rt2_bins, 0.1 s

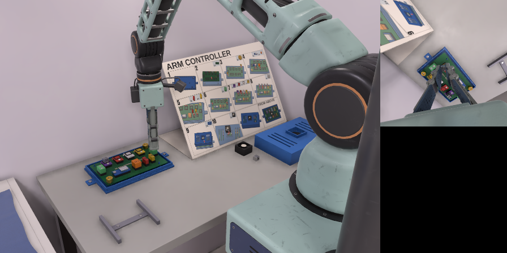R 608 -16 83, 0 0 -100, -91 41 0, 13. Base. Camera -210 448 598, 72 -52 -45, -59 -81 -1

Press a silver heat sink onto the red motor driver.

0 140 143 128 128 128 147 255 128 128 128
